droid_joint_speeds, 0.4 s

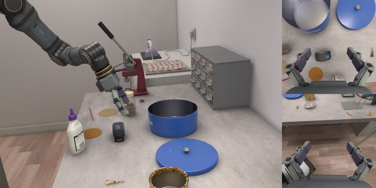R joints -27 49 103 99 -31 114, 451 -285 100, 63 54 -56, 65 -76 -1, 106. L joints -10 41 117 20 -87 -123, 443 393 131, 31 26 -91, 65 -76 0, 106. Torso joints 771. Camera 1101 -251 501, -63 70 -33, 76 65 -8

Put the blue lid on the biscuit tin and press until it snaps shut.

[-0.01, 0.01, 0.01, 0.01, 0.01, 0.00, 0.00, 0.59, -0.48, -0.75, -0.41, 0.62, -0.75, 0.00, 0.000]
